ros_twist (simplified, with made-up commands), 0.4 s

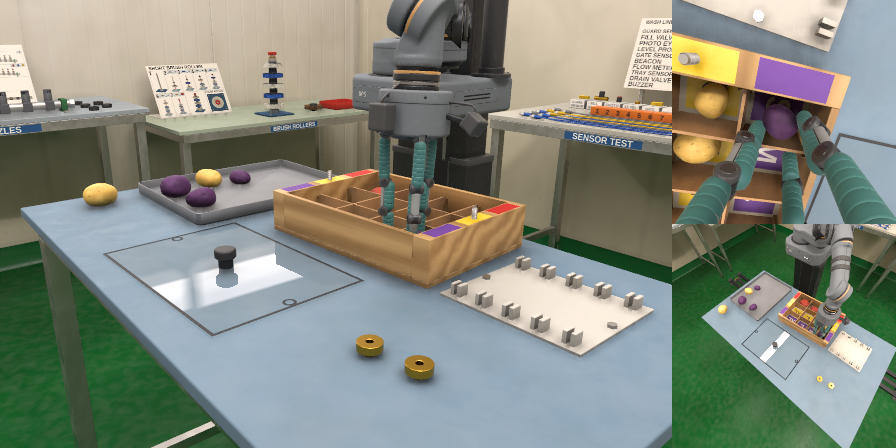R 500 458 58, 8 4 -100, 50 86 7, 38. Base. Camera 1081 1015 336, -60 -74 -32, -78 63 0

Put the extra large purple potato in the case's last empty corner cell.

twist: {linear: {x: 0.001, y: 0.000, z: -0.010}, angular: {x: 0.00, y: 0.00, z: 0.01}}
gripper: {position: 0.053}
cmd_vel: {linear: {x: 0.000, y: 0.000}, angular: {z: 0.000}}
